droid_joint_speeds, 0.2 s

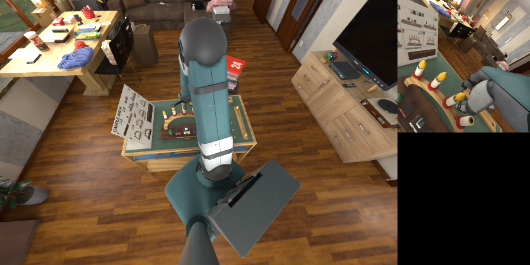R joints 21 22 132 -11 0, 498 -156 1046, 0 0 -100, 93 -37 0, 9, tips 9 29 124, 22 63 125, 7 44 70. Torso joints 775. Base. Camera -9 131 1709, 38 -31 -87, -63 -77 0

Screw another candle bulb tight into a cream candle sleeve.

[0.00, 0.00, 0.00, 0.00, 0.00, 1.00, -0.008, 0.021, 0.001, 0.015, -0.026, 0.001, 0.000, 0.000, 0.000, 0.000, 0.000, 0.000, 0.00]
